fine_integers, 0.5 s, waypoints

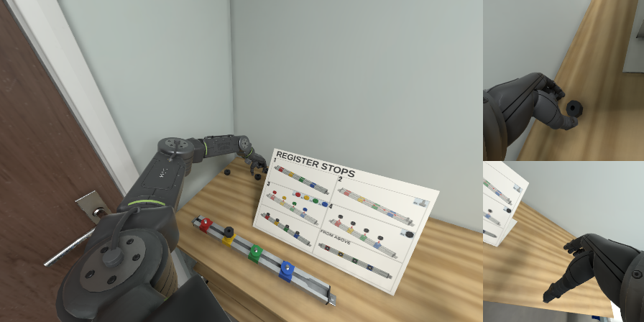R 436 -295 312, 0 0 -100, 100 0 0, 81, tips 13 -10 103, 18 89 104, 3 90 105, -11 90 102, -24 88 86. L 614 452 45, 0 0 -100, -93 36 0, 30, tips 12 -10 105, 12 -69 106, 5 -36 62, -9 -34 56, -18 -33 50. Base. Camera 115 63 548, 58 59 -57, 71 -70 0
43565,-29527,31195,-22199,-22205,23,8060,1256,-1037,10329,1774,8900,10427,331,8963,10528,-1054,8990,10218,-2366,8785,8576,61350,45208,4506,-17776,25901,21,2997,1248,-979,10469,1244,-6852,10566,519,-3618,6197,-858,-3357,5555,-1823,-3261,4987,0,0,0

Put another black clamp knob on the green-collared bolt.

43587,-29597,31168,-22201,-22207,14,8060,1252,-1034,10329,1776,8898,10428,330,8961,10528,-1056,8989,10218,-2367,8783,8577,61393,45208,2031,-17769,25903,20,2010,1256,-1688,10472,1245,-6010,10569,520,-3619,6207,-866,-3374,5493,-1800,-3256,4991,5,3,-2
